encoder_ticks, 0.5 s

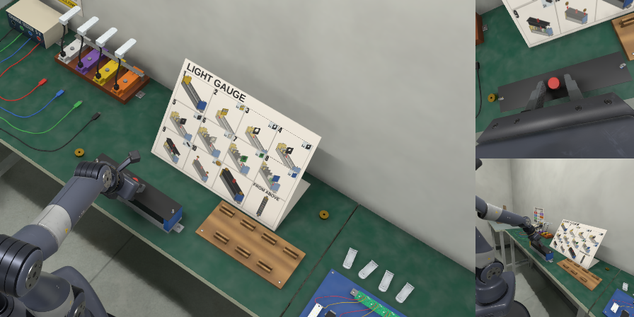R joints -38 -7 116 -15 37 26, 364 193 85, 55 22 -81, 37 -93 0, 40. Torso joints 309. Base. Camera -32 -671 1536, 38 45 -81, 84 -54 9
1614,1964,3368,1872,2474,2339,40,309,0,0,2048

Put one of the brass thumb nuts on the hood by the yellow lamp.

1615,1961,3283,1969,2580,2190,40,309,0,0,2048
